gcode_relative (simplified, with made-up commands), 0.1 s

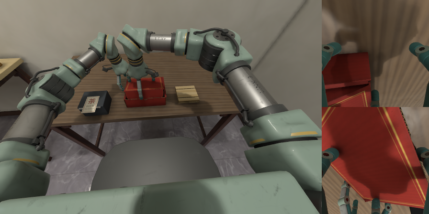R 558 58 93, 17 -1 -99, -48 87 -9, 136, tips 0 -75 147, 67 40 146, -64 38 147. L 663 143 42, 13 -19 -97, 87 48 2, 125, tips 0 70 147, 61 -35 147, -60 -36 147. Base. Camera 101 -5 492, 60 -5 -80, -9 -100 0

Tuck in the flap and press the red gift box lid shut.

T1 G91 G1 X0.0 Y0.0 Z0.0 A0.0 B0.0 C0.0 S131.9
T1 M100 (index) -0.5 -1.0 0.6
T2 G91 G1 X0.0 Y0.0 Z0.0 A0.0 B0.0 C0.0 S124.9
